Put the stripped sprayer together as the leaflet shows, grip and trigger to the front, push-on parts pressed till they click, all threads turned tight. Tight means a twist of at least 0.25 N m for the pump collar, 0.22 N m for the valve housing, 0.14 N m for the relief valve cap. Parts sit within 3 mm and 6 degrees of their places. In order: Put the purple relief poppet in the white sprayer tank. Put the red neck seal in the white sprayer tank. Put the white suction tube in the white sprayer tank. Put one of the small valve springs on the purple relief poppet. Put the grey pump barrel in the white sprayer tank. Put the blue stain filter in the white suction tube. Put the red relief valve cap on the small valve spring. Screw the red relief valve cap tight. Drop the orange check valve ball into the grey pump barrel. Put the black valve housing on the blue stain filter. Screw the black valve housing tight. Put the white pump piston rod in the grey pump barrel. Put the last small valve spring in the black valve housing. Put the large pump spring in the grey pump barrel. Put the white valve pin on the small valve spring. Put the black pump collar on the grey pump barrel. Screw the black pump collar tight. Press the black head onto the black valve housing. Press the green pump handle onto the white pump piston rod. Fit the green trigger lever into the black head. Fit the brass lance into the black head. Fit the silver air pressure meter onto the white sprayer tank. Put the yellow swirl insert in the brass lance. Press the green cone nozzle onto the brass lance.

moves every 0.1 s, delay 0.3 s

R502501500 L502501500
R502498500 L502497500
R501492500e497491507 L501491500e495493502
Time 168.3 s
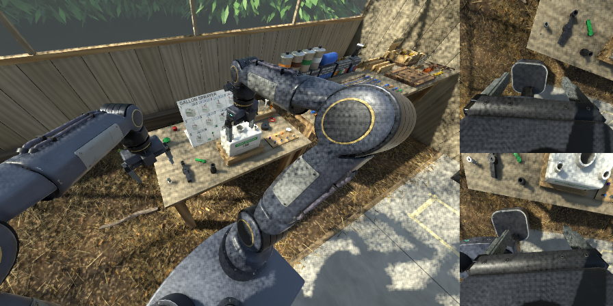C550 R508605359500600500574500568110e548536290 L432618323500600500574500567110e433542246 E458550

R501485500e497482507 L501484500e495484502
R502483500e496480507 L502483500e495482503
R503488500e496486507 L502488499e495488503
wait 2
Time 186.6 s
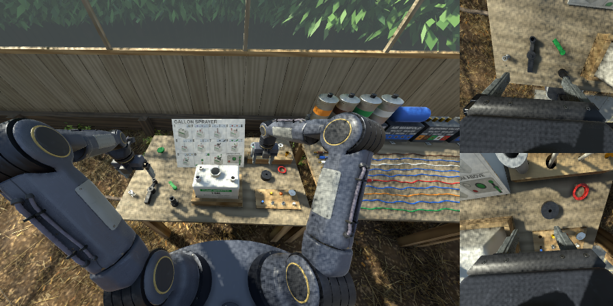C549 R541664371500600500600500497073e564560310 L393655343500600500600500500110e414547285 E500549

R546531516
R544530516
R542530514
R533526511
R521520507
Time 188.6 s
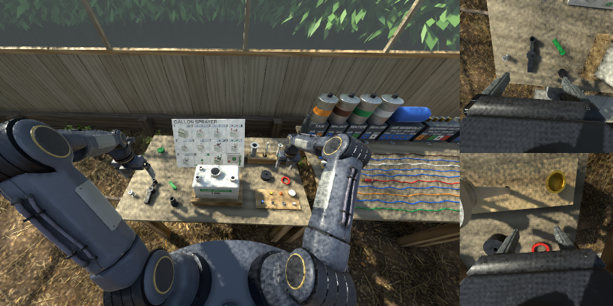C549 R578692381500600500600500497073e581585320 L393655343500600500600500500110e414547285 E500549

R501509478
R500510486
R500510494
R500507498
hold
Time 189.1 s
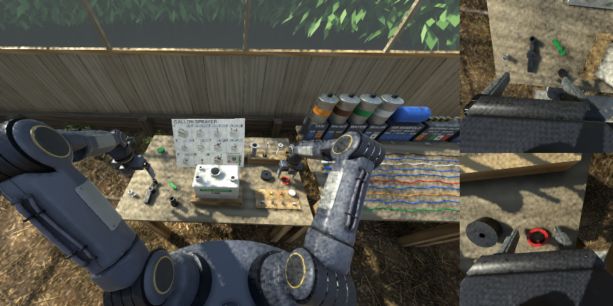C549 R578696369500600500600500497073e583580316 L393654343500600500600500500110e414547285 E500549

hold
R500499500500500500473
hold
hold
hold
hold
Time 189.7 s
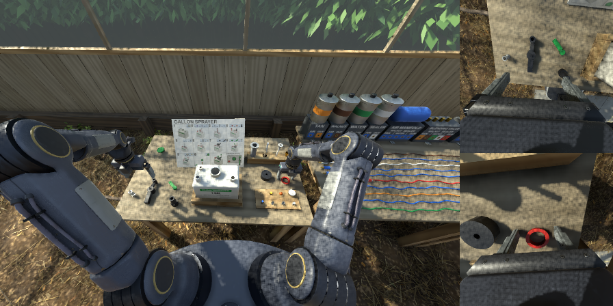C549 R578699368500600499600500497073e583581317 L393654343500600500600500500110e414547285 E500549

hold
hold
hold
R491485498
R481471497
R469464495
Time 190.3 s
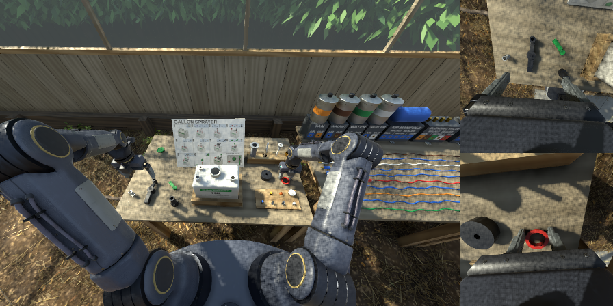C549 R578699369500600499600500497047e583582317 L393654343500600500600500500110e414547285 E500549

R462464494
R458466494
R455466494
R456468493
R455467493
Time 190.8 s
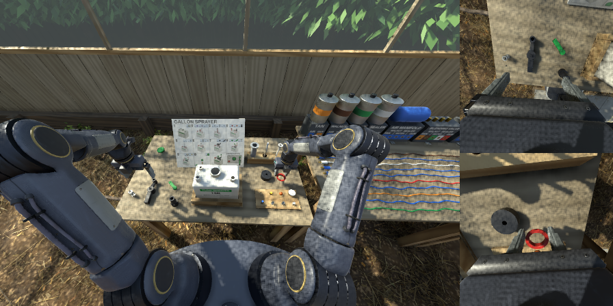C549 R567686367500600500600500497047e577571313 L393654343500600500600500500110e414547285 E500549

R455468493
R455468493e483486493
R456468493
R454468493
R454470493
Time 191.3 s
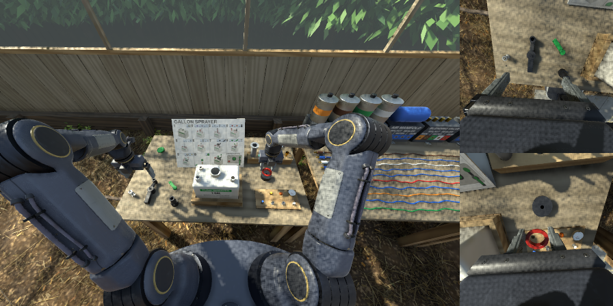C549 R543668364500600500600500497047e566559308 L393654343500600500600500500110e414547285 E500549

R452472493
R451479493
R448484492
R447487492
R448489492
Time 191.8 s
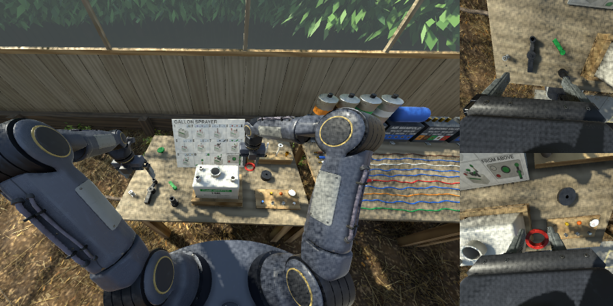C549 R519653361500600500600500497047e556553305 L393655343500600500600500500110e414547285 E500549

R451494492
R457501493
R466506495
R475507496
R487505497
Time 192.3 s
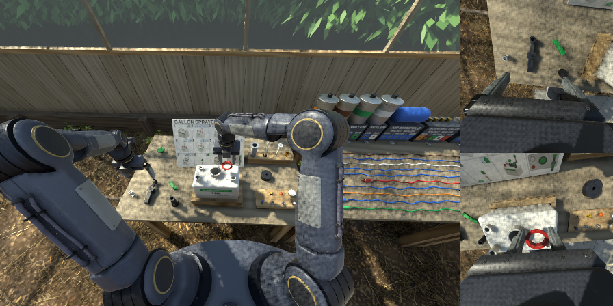C549 R491646357500600499600500497047e540554306 L393655343500600500600500500110e414547286 E500549

R495502498
hold
hold
hold
hold
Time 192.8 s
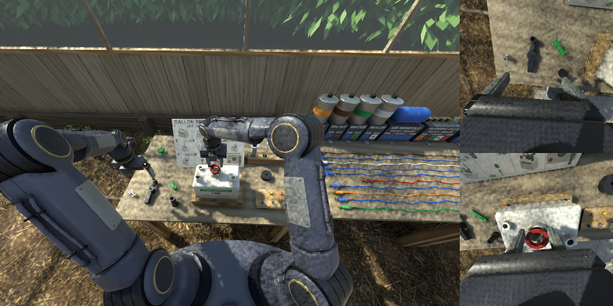C549 R479649355500600499600500497047e532558308 L393655343500600500600500500110e414547285 E500549

hold
R501502498498500500500
R502504497497500500500
R502505498497500500500
R501504498
R501503499
R501503499
R501504499
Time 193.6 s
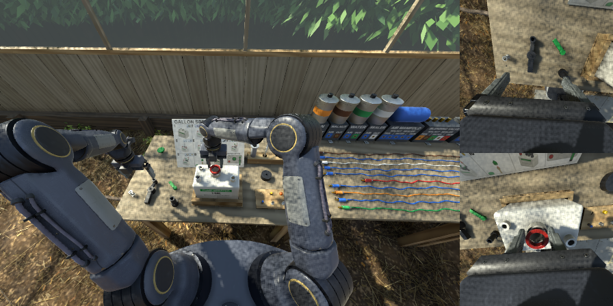C549 R479651355500600496600500497047e532559309 L393655343500600500600500500110e414547285 E500549

R501504499
hold
hold
hold
R501499499500500501514
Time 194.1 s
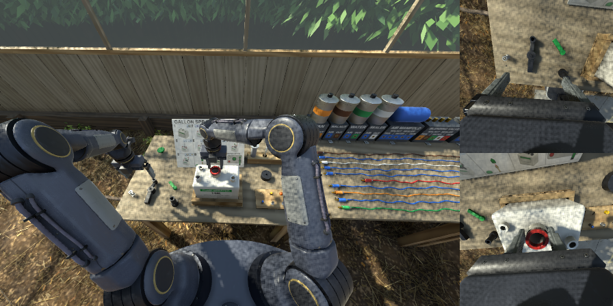C549 R479653355500600496600499497047e531560310 L393655343500600500600500500110e414547285 E500549

hold
hold
hold
hold
hold
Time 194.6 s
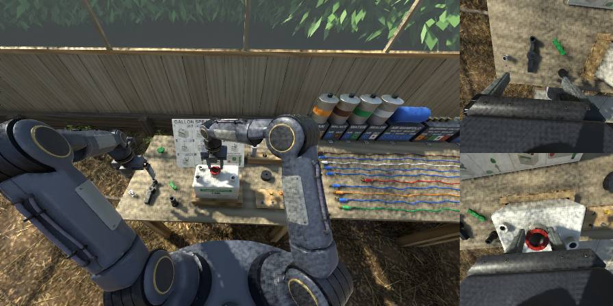C549 R480653355500600496600500497047e532560310 L393655343500600500600500500110e414547285 E500549

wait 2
R515489507502500500489
R531480515503500500500e522492497
R543482521503500500500e528493498
R548491524503500500500e527497500
R550498526504500499500e526500502
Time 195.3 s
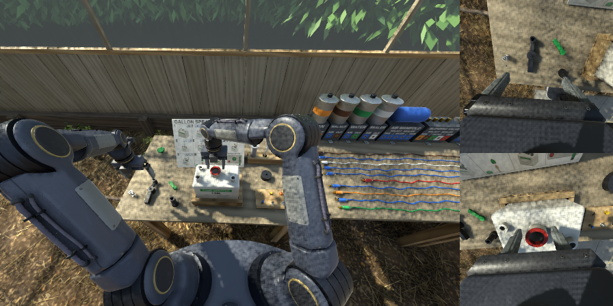C549 R482652356500600497600500497061e534559309 L393655343500600500600500500110e414547285 E500549

R550502525504500499500
R550504525504500500500
R551505526504500500500
R552505527505500500500
R550505526505500500500
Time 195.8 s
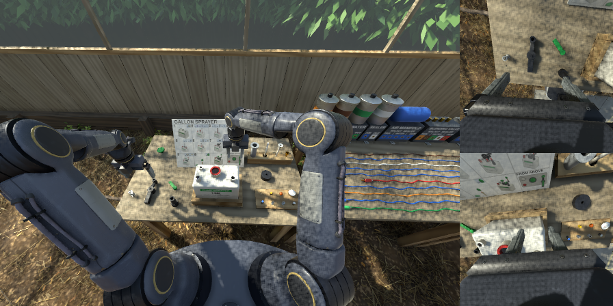C549 R506647369500600503600500497050e548557309 L393655343500600500600500500110e414547285 E500549

R549504526504500500500
R550504526504500499500
R550504525504500499500
R552504526504500500500
R550505526504500500500
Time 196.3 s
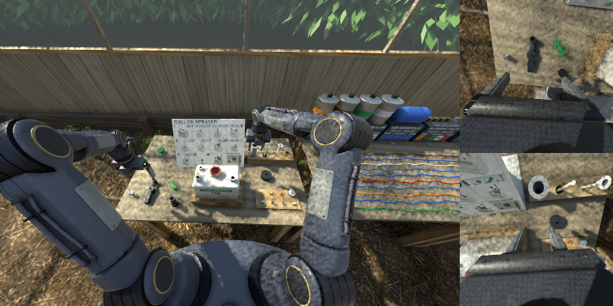C549 R532650384500599510600500497050e560560311 L393655343500600500600500500110e414547285 E500549

R549506526505500500500
R545509524505500500500
R539512520
R524509512502500499500
R511504504
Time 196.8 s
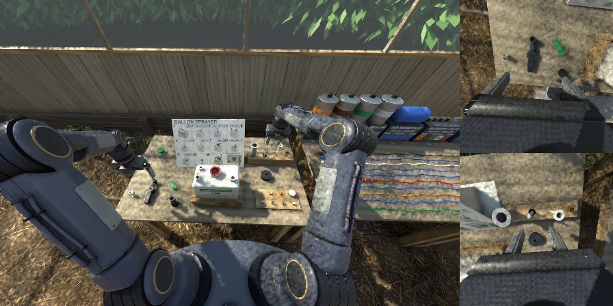C549 R558653398500598517600500498050e569568315 L393655343500600500600500500110e414547285 E500549

R502499500
hold
hold
hold
hold
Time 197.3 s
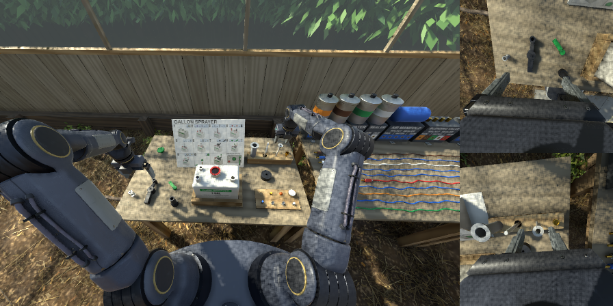C549 R570657404501598520600500498050e573574317 L393655343500600500600500500110e414547285 E500549

R501509497500501501500
R503517495
R503518495
R501511497501500500500
R500505499
hold
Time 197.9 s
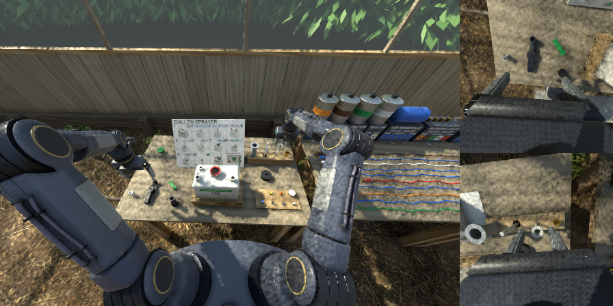C549 R570662403500598520600500497050e574575318 L393655343500600500600500500110e414547285 E500549

hold
R500499499500500500473
hold
hold
hold
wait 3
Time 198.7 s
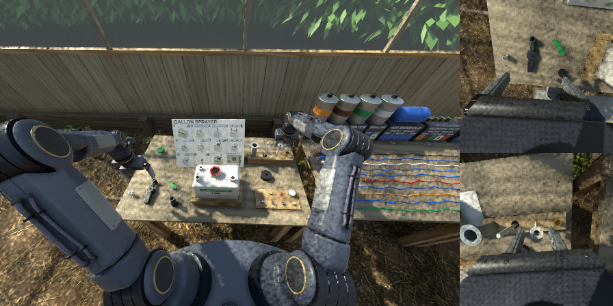C549 R570664403500598521600500497050e574576318 L393655343500600500600500500110e414547285 E500549

hold
R500499499500500500496
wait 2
R500481499
R499464497
R492456492
R483462485
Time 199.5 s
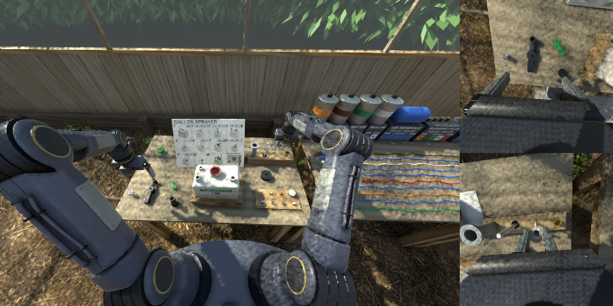C549 R570664403500598521600500497026e574576318 L393655343500600500600500500110e414547285 E500549

R471468476e495473481
R464474470
R459476466
R459476466
R459476466
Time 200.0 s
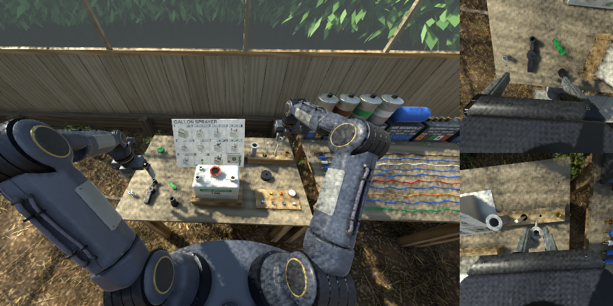C549 R563645397501598521600500497026e572564310 L393655343500600500600500500110e414547285 E500549

R459476466
R459476465
R459476466
R458475466
R458475465
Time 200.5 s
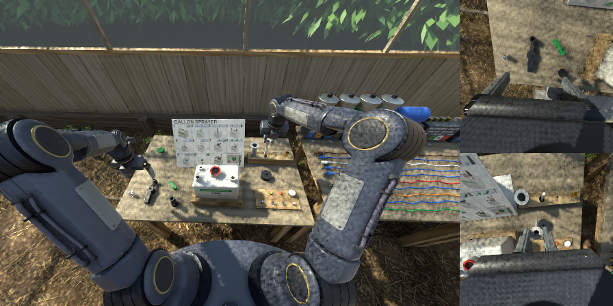C549 R542633380501598521600500497026e566550297 L393655343500600500600500500110e414547285 E500549

R460476466
R460478466
R458480465
R459483466
R468492473
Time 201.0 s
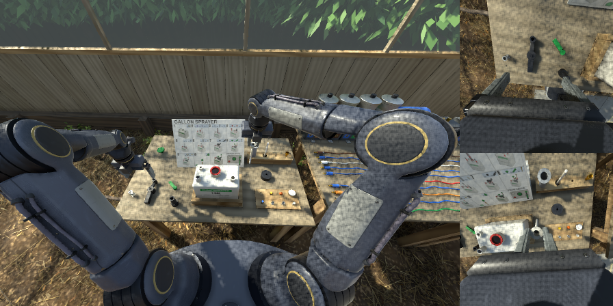C549 R520620362501598521600500497026e561542286 L393655343500600500600500500110e414547286 E500549

R479502481
R488505489
R495502495
hold
hold
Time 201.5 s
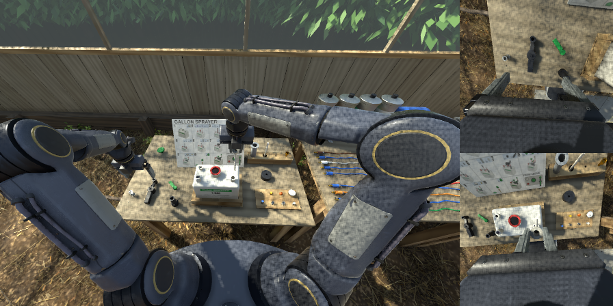C549 R501615347501598521600500497026e556539282 L393655344500600500600500500110e414547286 E500549

R501500499
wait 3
R502501495499500500500
R502502491
R502503490499500500500
R502503490498500500500
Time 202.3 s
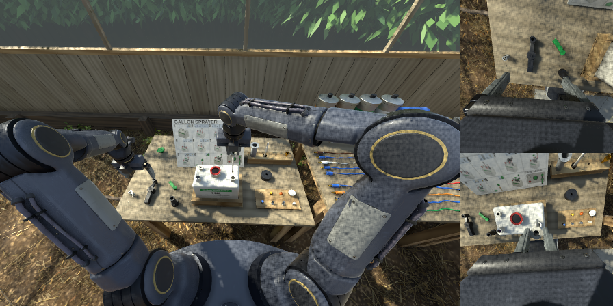C549 R500616346500598521600500497026e555539282 L393655343500600500600500500110e414547286 E500549

R502503493
R501503497
R501504499
R501506499
R501507499
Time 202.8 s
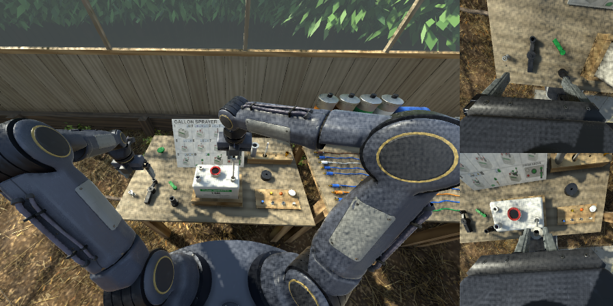C549 R501617342501598518600500497026e556538281 L393655343500600500600500500110e414547286 E500549

R501507499
R501504499
hold
hold
R501514499
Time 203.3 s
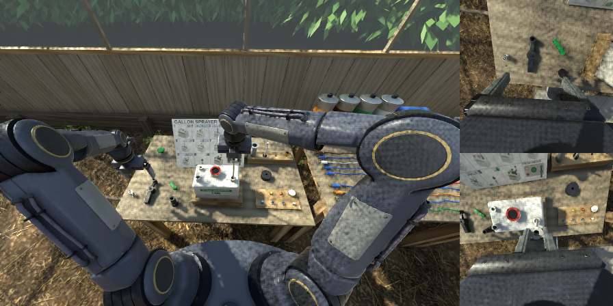C549 R501621342501598518600500497026e556539281 L393655343500600500600500500110e414547286 E500549

R501528499
R501534500
R500534500
R501535499
R501535498
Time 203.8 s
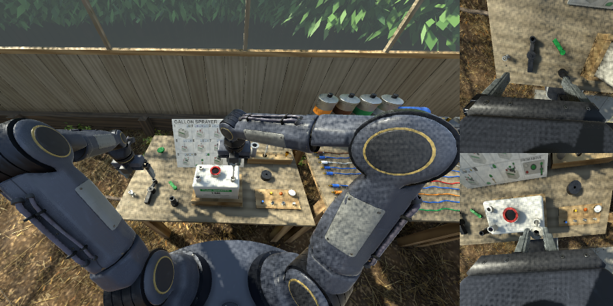C549 R501629342501598518600500497026e555539283 L393655343500600500600500500110e414547286 E500549

R501535499e492509517
R501532499e492509517
R501525499
R501515499
hold
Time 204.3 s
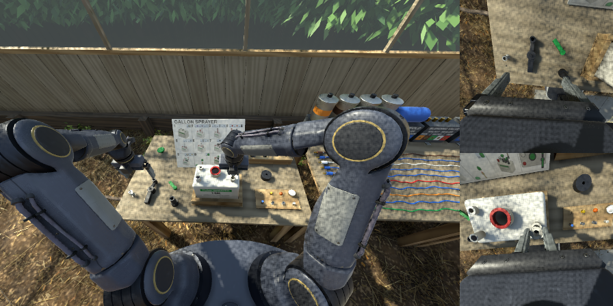C549 R501647342501598518600500497026e550543291 L393655343500600500600500500110e414547286 E500549

R501501499
hold
hold
R501499499500500500512
hold
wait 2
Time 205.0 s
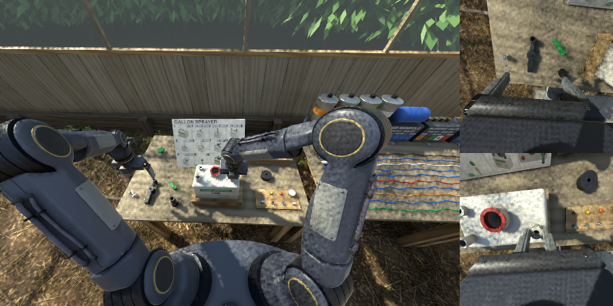C549 R501653342501598518600500497026e548545295 L393655343500600500600500500110e414547286 E500549

hold
hold
hold
R515489496499500500500
R530481492498500500500
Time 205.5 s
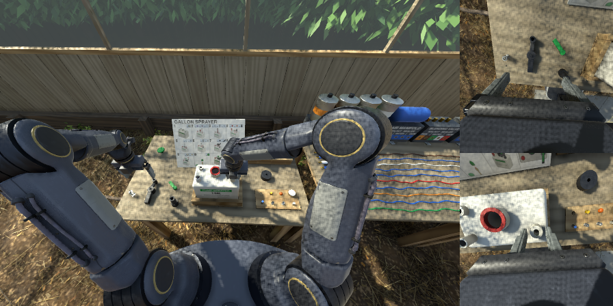C549 R501653342501598518600500497038e548545295 L393655343500600500600500500110e414547286 E500549

R541488489496500501500
R543505488495500500500
R543521489496500500500
R539532490496500500500
R538538490496500500500
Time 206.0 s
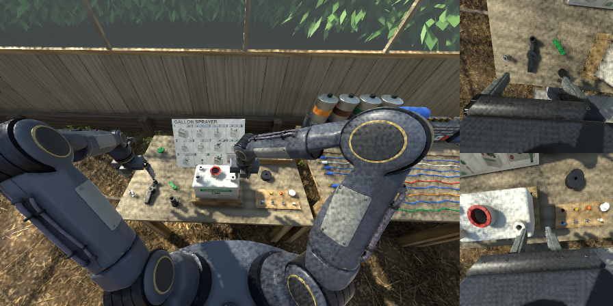C549 R513649339500599514600500497038e556542289 L393655344500600500600500500110e414547286 E500549

R537539490496500500500
R536537491497500500500
R537538491497500500500
R538538490496500500500
R536536491497500500500
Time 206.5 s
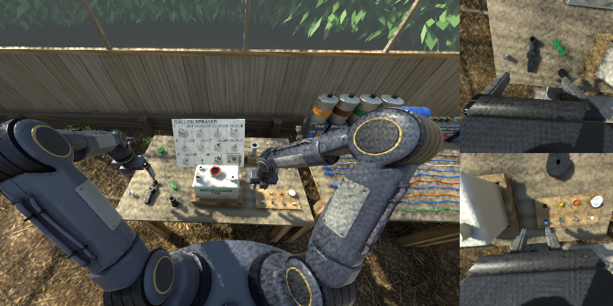C549 R533667334500600507600500497038e564546293 L393655343500600500600500500110e414547286 E500549

R531534491497500500500
R522527493
R513516496499500499500
R506506498
hold
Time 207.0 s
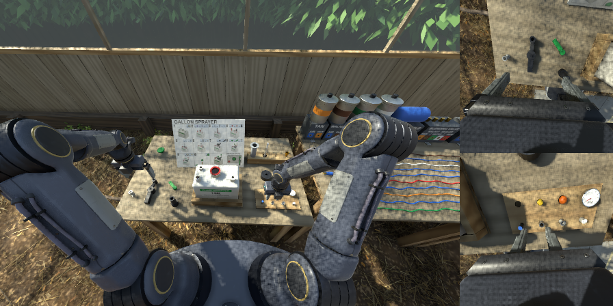C549 R551686330500600500600501497038e570555303 L393655343500600500600500500110e414547286 E500549

hold
hold
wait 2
R500510500e502509508
R500520501e499516516
R500521500e495516517
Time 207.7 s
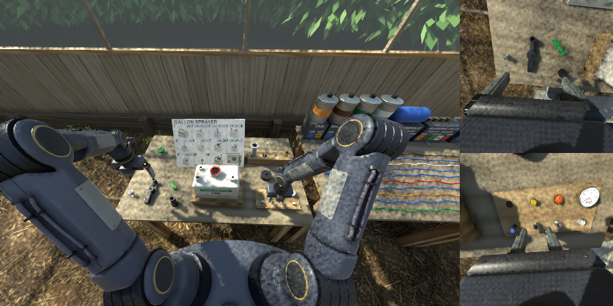C549 R553689329500600500600500497038e570558306 L393655343500600500600500500110e414547286 E500549

R500513499e494510511
R500506499e497505505
Re499502502
hold
R500499499500499501472
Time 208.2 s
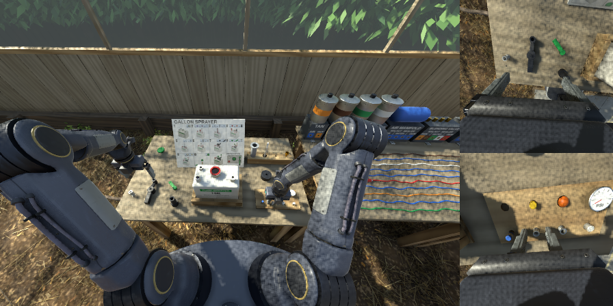C549 R553697330500600500600500497038e569563311 L393655343500600500600500500110e414547286 E500549

hold
R501500499500500500500
hold
hold
R500499499
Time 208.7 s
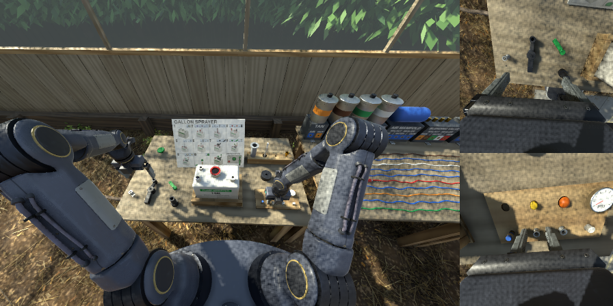C549 R553697330499600500600501498038e569564311 L393655343500600500600500500110e414547286 E500549

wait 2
R500500499500500500497
R500500499500500500497
R500499500500500500497
R500499500500500500497
R500499499500500500497
R500500499500500500497
R501500499500500500497
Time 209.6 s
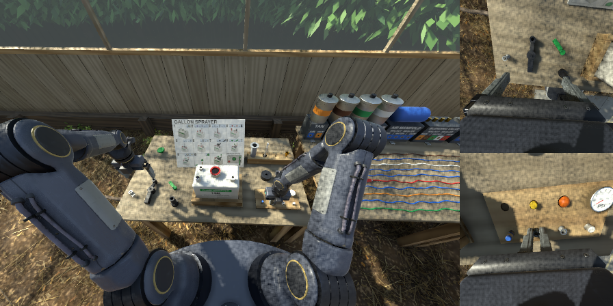C549 R553697330500600500600500497013e569564312 L393655343500600500600500500110e414547286 E500549

R501500499500500500497
R500499499500500500497
R498493500501500500497
R495483500501500500497
R486472501500500500505
R475463503
R466458505
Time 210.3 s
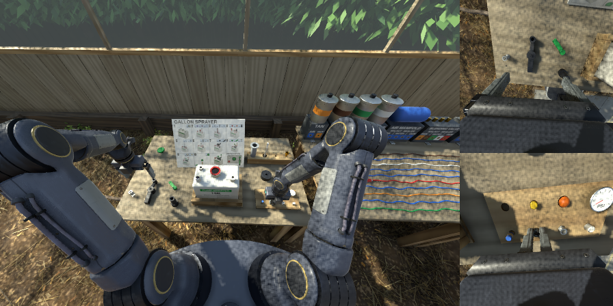C549 R553696330500600500600500497013e569563311 L393655343500600500600500500110e414547285 E500549

R462458505
R462459505
R463459505
R462458505500500501500
R463459505
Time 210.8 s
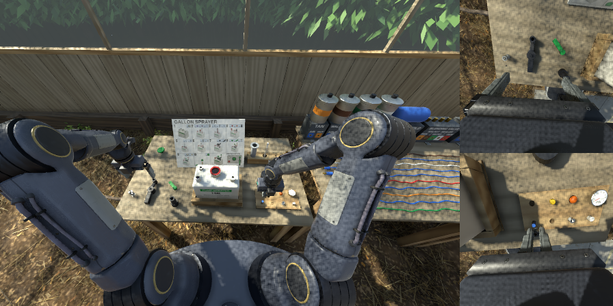C549 R539677332500600500600500497012e566552301 L393655343500600500600500500110e414547286 E500549

R463460505
R462460505
R459465506
R454475507
R449486508
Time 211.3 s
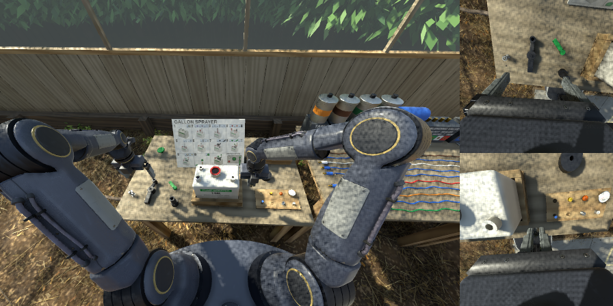C549 R519656335500600500600500497012e561545293 L393655343500600500600500500110e414547286 E500549

R447493508
R445497508
R445499507
R446500507
R447500508
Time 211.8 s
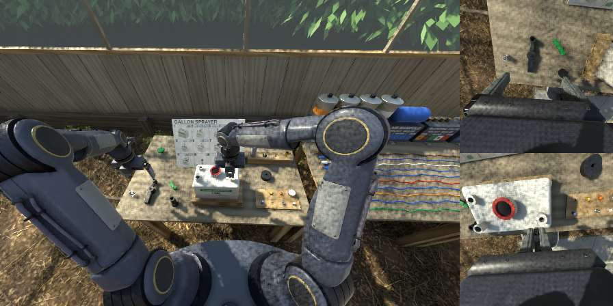C549 R494644339500600500600500497012e548547297 L393655343500600500600500500110e414547286 E500549

R456502507
R467505505e474519511
R480506502
R491504501
R497500500
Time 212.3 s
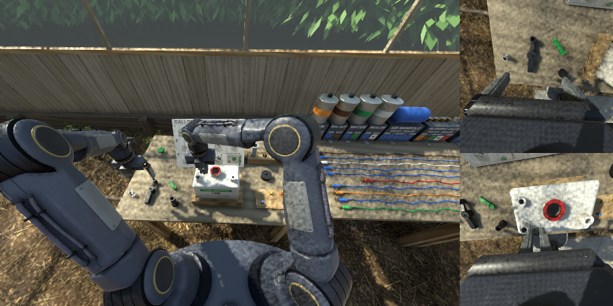C549 R466644343500600500600500497012e527556304 L393655343500600500600500500110e414547286 E500549

hold
R501499499
hold
hold
hold
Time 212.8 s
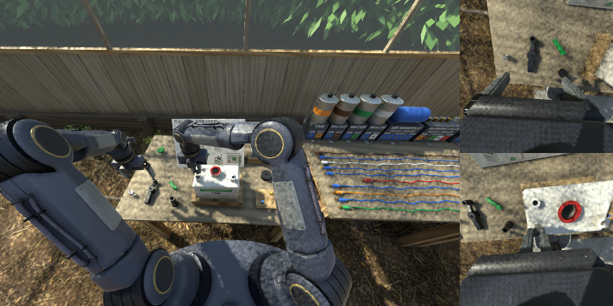C549 R460646344500600500600500497012e523559306 L393655343500600500600500500110e414547285 E500549

hold
R501503492
R501506486499500500500
R501505488
R501503496
R501504499
R501506499
hold
